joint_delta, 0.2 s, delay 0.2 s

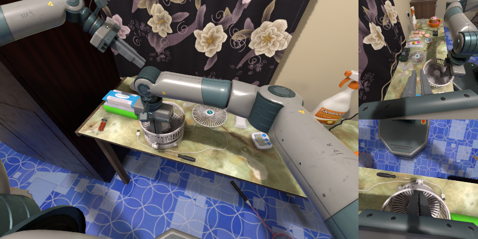R joints 79 -13 -90 79 -101 91 -87, 490 231 65, -1 0 -100, 0 100 0, 4. L joints 104 66 -100 90 -47 66 -59, 643 340 285, 19 -68 -70, -97 -26 0, 12. Torso joints 612. Base. Head 17 48. Camera 130 27 615, 63 20 -75, 30 -95 0

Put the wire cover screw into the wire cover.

R499500499500500500499506 B500500500
